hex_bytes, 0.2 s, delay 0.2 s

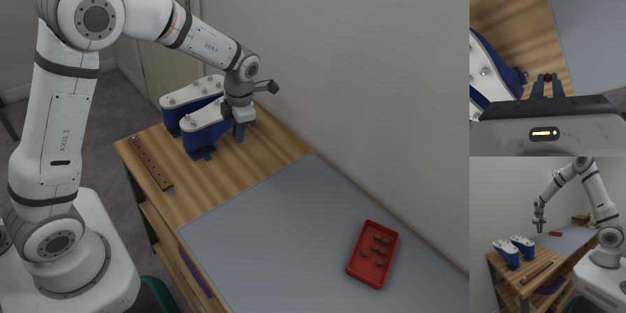R 20 634 676, 0 100 1, 34 1 -94, 16. Base. Camera 810, 1 73 69, 100 -2 0

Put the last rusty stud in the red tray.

94CA038768097F9910FFF800800800
